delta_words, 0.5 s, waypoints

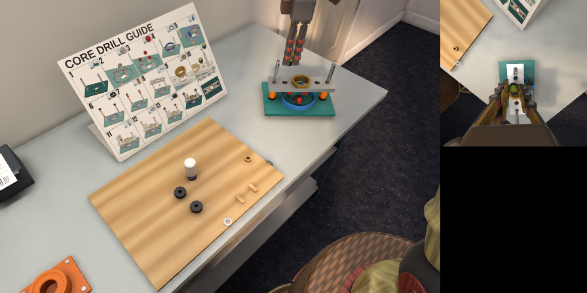R 194 516 738, 0 100 -1, 2 1 100, 22. Camera 700, -1 78 62, 100 1 0

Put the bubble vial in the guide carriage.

R right 3 down 59 away 6 tipaway 1 close 9
